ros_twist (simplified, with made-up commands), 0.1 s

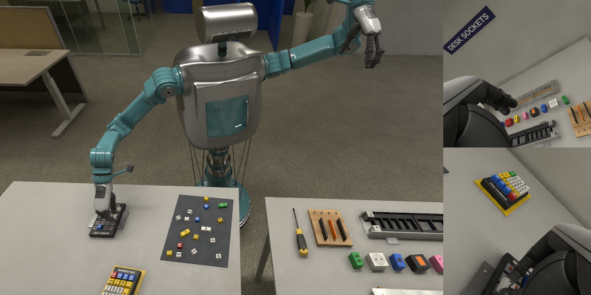R 365 -546 49, 0 0 -100, 92 -40 0, 3, tips 16 34 124, 16 59 125, 7 45 63. L 397 320 530, 0 0 -100, -100 0 0, 96, tips 15 12 123, 21 -106 124, 4 -106 125. Base. Camera 939 -332 819, -69 26 -68, 35 94 0

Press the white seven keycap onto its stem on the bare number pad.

right_twist: {linear: {x: 0.001, y: 0.000, z: -0.024}, angular: {x: 0.00, y: 0.00, z: 0.00}}
right_gripper: {position: 0.000}
right_thumb: {thumb_x: 0.000, thumb_y: 0.000, thumb_z: 0.000}
right_index: {index_x: 0.000, index_y: 0.000, index_z: 0.000}
right_middle: {middle_x: 0.000, middle_y: 0.000, middle_z: 0.000}
left_twist: {linear: {x: 0.000, y: 0.000, z: 0.000}, angular: {x: 0.00, y: 0.00, z: 0.00}}
left_gripper: {position: 0.096}
left_thumb: {thumb_x: 0.000, thumb_y: 0.000, thumb_z: 0.000}
left_index: {index_x: 0.000, index_y: 0.000, index_z: 0.000}
left_middle: {middle_x: 0.000, middle_y: 0.000, middle_z: 0.000}
cmd_vel: {linear: {x: 0.000, y: 0.000}, angular: {z: 0.00}}
